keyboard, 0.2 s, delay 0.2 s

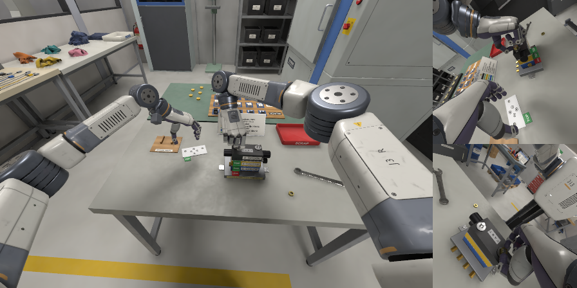R 70 408 430, -1 100 0, 27 0 -96, 5, tips 18 33 106, 18 61 108, 7 45 63, -10 43 56, -22 42 51. L -119 422 485, 0 100 0, -93 0 -37, 70, tips 15 -4 125, 21 -90 126, 4 -90 125, -12 -90 122, -27 -91 109. Base. Head -2 43. Camera 533, 0 68 73, 100 0 0

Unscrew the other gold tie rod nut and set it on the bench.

R> e8 z10 thumb 0 -2 1 index -1 5 0 middle 0 -1 4 ring 0 -1 1 little 1 0 2
